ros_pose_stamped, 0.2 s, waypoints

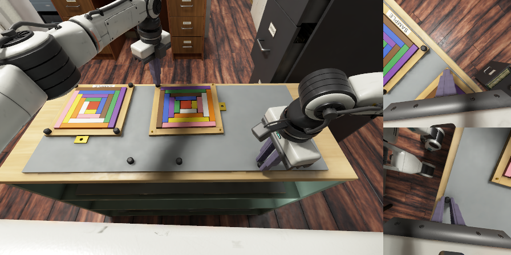R 332 -194 29, 0 0 -100, 98 18 0, 17. L 651 151 48, 5 7 -100, 83 -56 0, 0. Base. Head 2 55. Camera 142 2 463, 58 2 -82, 3 -100 0
right_pose: {position: {x: 0.3318, y: -0.1938, z: 0.0286}, orientation: {x: -0.639, y: -0.769, z: -0.001, w: 0.000}}
right_gripper: {position: 0.0170}
left_pose: {position: {x: 0.6508, y: 0.1513, z: 0.0476}, orientation: {x: -0.882, y: -0.470, z: -0.039, w: 0.021}}
left_gripper: {position: 0.0000}
base: {forward: 0.0000, left: 0.0000, turn_left: 0.000}
head: {pan: 0.029, tilt: 0.958}

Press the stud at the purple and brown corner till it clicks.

right_pose: {position: {x: 0.3316, y: -0.1928, z: 0.0291}, orientation: {x: -0.639, y: -0.769, z: 0.000, w: 0.001}}
right_gripper: {position: 0.0005}
left_pose: {position: {x: 0.6508, y: 0.1513, z: 0.0386}, orientation: {x: -0.880, y: -0.474, z: -0.039, w: 0.022}}
left_gripper: {position: 0.0003}
head: {pan: 0.038, tilt: 0.956}
